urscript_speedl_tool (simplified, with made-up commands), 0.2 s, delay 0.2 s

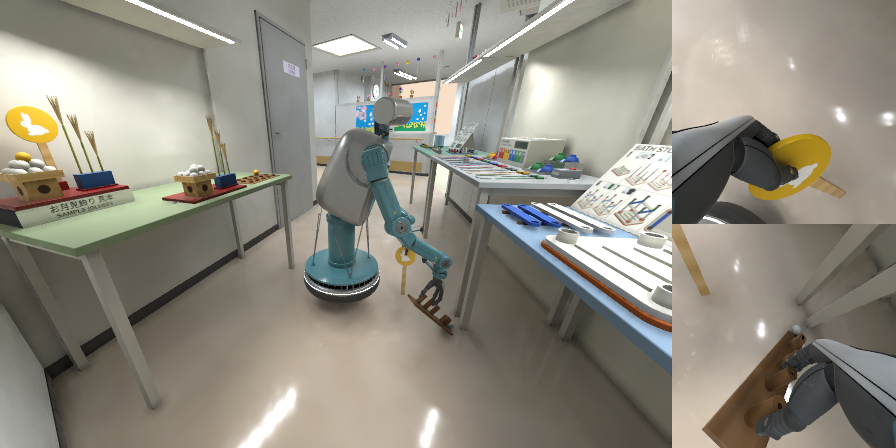R 441 793 990, -61 77 -18, 74 63 21, 78, tips 15 4 125, 21 97 127, 4 95 126. L 454 781 1434, -15 75 -64, -1 -65 -76, 4, tips 16 -38 124, 21 -57 125, 4 -57 125. Base. Camera 1036, -1 37 93, 100 1 0

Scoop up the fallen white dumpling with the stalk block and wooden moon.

right: speedl(in_tool([-0.001, 0.017, -0.012, -0.02, 0.01, 0.00]), a=5)
right: rq_move(87)
right: set_thumb([0.000, 0.000, 0.000])
right: set_index([0.000, 0.000, 0.000])
right: set_middle([0.000, 0.000, 0.000])
left: speedl(in_tool([0.000, 0.000, 0.000, 0.00, 0.00, 0.00]), a=5)
left: rq_move(255)
left: set_thumb([0.000, 0.000, 0.000])
left: set_index([0.000, 0.000, 0.000])
left: set_middle([0.000, 0.000, 0.000])
set_base([0.000, 0.000, 0.00])
